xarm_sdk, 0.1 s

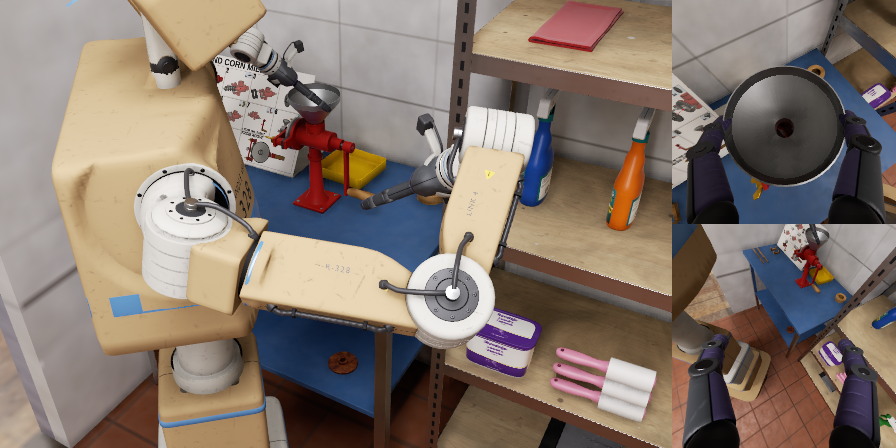R 356 -29 505, -18 76 -63, 96 28 7, 126, tips 0 -74 146, 0 74 147. L 318 727 321, 65 21 -73, 31 -95 0, 126, tips 0 73 146, 0 -72 146. Base. Camera 75 -943 1104, 14 81 -57, 98 -19 -2
right.set_servo_cartesian([355.6, -29.0, 504.9, 174.0, -50.7, 111.2])
right.set_gripper_position(850)
right.move_thumb(0.0, -74.4, 146.1)
right.move_index(0.0, 73.6, 146.7)
left.set_servo_cartesian([318.4, 727.2, 320.9, 179.8, -43.4, 18.3])
left.set_gripper_position(850)
left.move_thumb(0.0, 73.4, 146.1)
left.move_index(0.0, -71.6, 146.1)
base.move(0.0, 0.0, 0.0)

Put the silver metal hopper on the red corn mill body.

right.set_servo_cartesian([355.7, -29.2, 504.8, 174.1, -50.7, 111.1])
left.set_servo_cartesian([318.3, 726.9, 321.1, 179.8, -43.4, 18.3])
left.set_gripper_position(765)
left.move_thumb(0.0, 63.3, 149.1)
left.move_index(0.0, -57.6, 150.0)
